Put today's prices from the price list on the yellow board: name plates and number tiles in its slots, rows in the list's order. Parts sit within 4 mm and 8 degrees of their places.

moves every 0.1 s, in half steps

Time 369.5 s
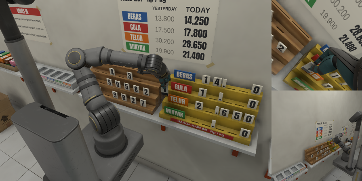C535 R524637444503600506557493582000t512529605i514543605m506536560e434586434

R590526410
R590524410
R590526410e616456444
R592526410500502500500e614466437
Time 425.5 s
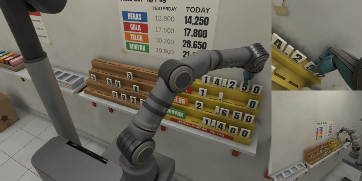C535 R609630428499600502561499579000t512530605i514543606m506536560e522581377

R500504500
hold
hold
Rt501502499
R500498500t499500500
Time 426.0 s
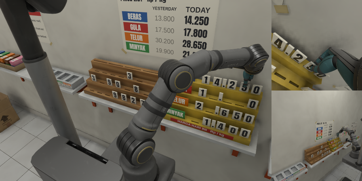C535 R609630428499600502561499579000t512529605i514543605m506536560e522581377

Rt500499500i500501500
Rt500499500i500503501
Rt500498500i499504501
Rt500498500i499505501
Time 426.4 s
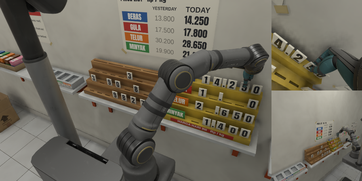C535 R609630428499600502561499579001t512527605i514545606m506536560e522581377

R500498498t501495499i499510500m500500501
R498496496t501498500i499509500m500500502
R498486496t500500499i499506499
R498472496
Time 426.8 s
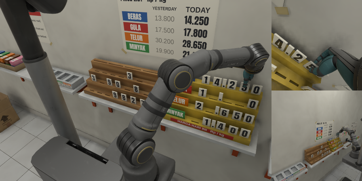C535 R608629428499600502561499579007t513525605i513552606m506536562e522581377

R496460494t500502500
R489454487t500501500
R469452484
R443458486
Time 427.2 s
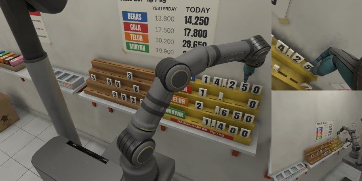C535 R605620425499600502561499579006t512526605i513552605m506537562e519578375

R414476504
R393498519500498500500
R382518528
R380532528500498500500
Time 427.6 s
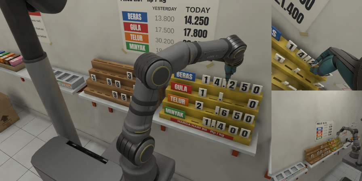C535 R585621428500600503561498579006t512526605i513552605m506537562e504570369

R382540528500498500500
R382544526
R382546526500498500500
R380546526500498500500
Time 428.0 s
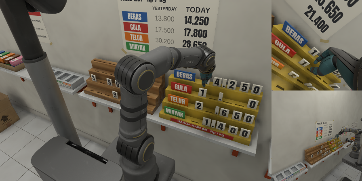C535 R563629433501600503560497580006t512526605i513552605m506537562e492567360

R382544526500498498500
R382544526500496498500
R382544526
R382544526502498500500
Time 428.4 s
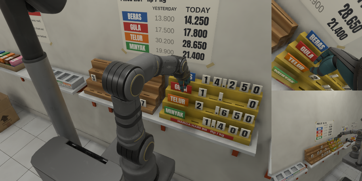C535 R540637438503600503559496581006t512526605i513552605m506537562e485566353

R382544526502498500500
R382544526
R382544524
R382544526502498500500
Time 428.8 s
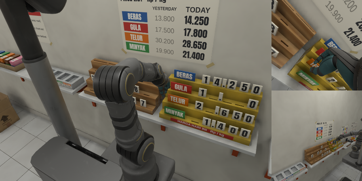C535 R518645442503600504558495581006t512526605i513552605m506537562e480567351

R382544528
R385544534
R397540547500498502500
R414536558
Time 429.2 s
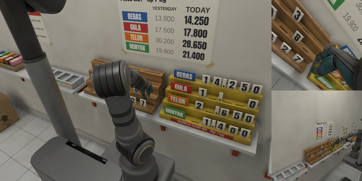C535 R500652448504600505557494582006t512526605i513552605m506537562e477567356

R448532563
R482532557
R503532540
R507530522
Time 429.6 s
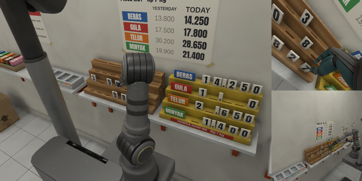C535 R493659458503600504557495582006t512526605i513552605m506537562e494568370

R503522508
R502514502
hold
hold
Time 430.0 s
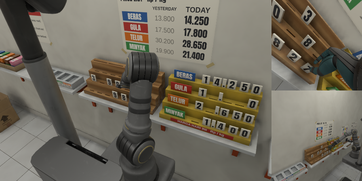C535 R493662459503600505557494582006t512526605i513552605m506537562e497570374

hold
R502516500t500503500i500497500
R502530500t500505500i500495500e524512524
R502534500t500505500i501495500
R502524500t500505500i501494500
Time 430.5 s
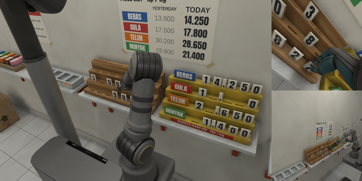C535 R493666459503600505557494582001t513529605i513549606m506537562e500571377

R502512498t500505500i501494500
R502506498t500505500
Rt500502499i500497499
R502502500m500500499
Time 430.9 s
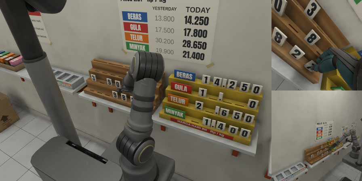C535 R493668459503600505556494582000t513532605i514546606m506537562e501572378

hold
Rm500500498
hold
R502496500
R502486500
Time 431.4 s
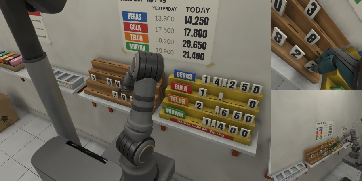C535 R494668459503600505557494582000t512531605i514546606m506537560e501572378

R502474500
R500464498
R498456494
R495452478
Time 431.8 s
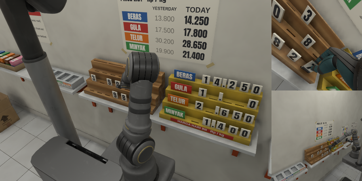C535 R493661459503600505556494582000t512531605i514546606m506537560e497570373

R499454458
R524462441
R554466437
R584458449
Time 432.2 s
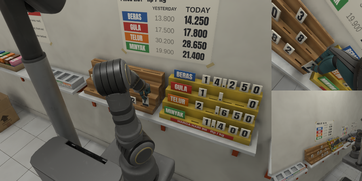C535 R497655449504600505556494582000t512531605i514546606m506537560e477567358

R599450460502500500500
R608446469
R610446471
R612446473
